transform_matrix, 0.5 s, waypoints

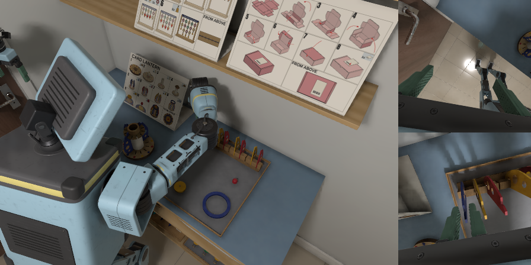R 639 -294 151, 0 0 -100, -36 -93 0, 18. L 377 414 463, 0 1 -100, 0 -100 -1, 110. Base. Camera -287 -538 1157, 63 17 -76, 26 -97 0
right matrix: 0.933 -0.359 0.000 0.639 -0.359 -0.933 -0.001 -0.294 0.001 0.001 -1.000 0.151; gripper: 0.018
left matrix: 1.000 0.003 -0.002 0.377 0.003 -1.000 0.010 0.414 -0.002 -0.010 -1.000 0.463; gripper: 0.110
base: 0.000 0.000 0.000

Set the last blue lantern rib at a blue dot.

right matrix: 0.933 -0.360 0.001 0.639 -0.360 -0.933 -0.001 -0.294 0.001 0.001 -1.000 0.151; gripper: 0.000
